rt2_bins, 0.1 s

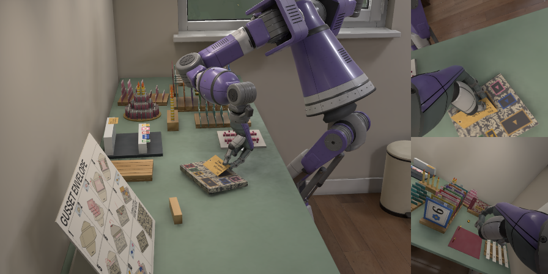R 394 -279 282, 2 14 -99, 81 58 10, 0, tips 33 78 94, 29 110 121, 5 40 64, -10 38 59. L 2 555 53, 30 58 -75, 33 68 66, 5, tips 15 -37 124, 24 -55 125, 6 -57 126, -10 -43 57. Base. Camera -805 1774 730, 55 -75 -37, -81 -59 -1

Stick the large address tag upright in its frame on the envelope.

0 128 128 128 128 128 128 255 128 128 128 128 128 128 128 128 128 128 128 128 129 129 128 123 131 130 219 128 133 128 128 123 128 128 123 127 128 128 129 128 128 128
